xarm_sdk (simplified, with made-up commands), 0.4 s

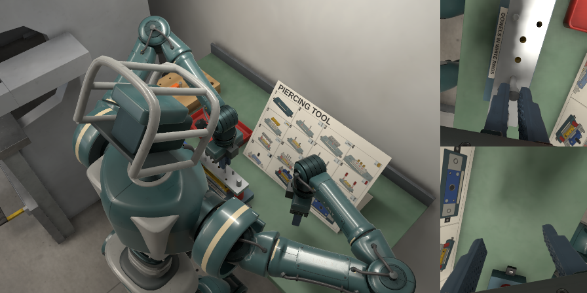R 301 -250 153, 1 0 -100, -92 -40 0, 66. L 291 17 150, 0 1 -100, 99 -11 0, 12. Base. Camera -225 -448 1160, 44 41 -80, 66 -75 -2
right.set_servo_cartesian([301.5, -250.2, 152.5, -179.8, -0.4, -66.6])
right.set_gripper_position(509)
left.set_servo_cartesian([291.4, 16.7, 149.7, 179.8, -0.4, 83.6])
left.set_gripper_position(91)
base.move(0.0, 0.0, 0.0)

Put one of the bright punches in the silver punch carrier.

right.set_servo_cartesian([301.6, -250.2, 152.5, -179.8, -0.4, -66.6])
left.set_servo_cartesian([291.4, 16.9, 116.1, 179.8, -0.4, 83.6])
left.set_gripper_position(0)
base.move(0.0, 0.2, 0.0)
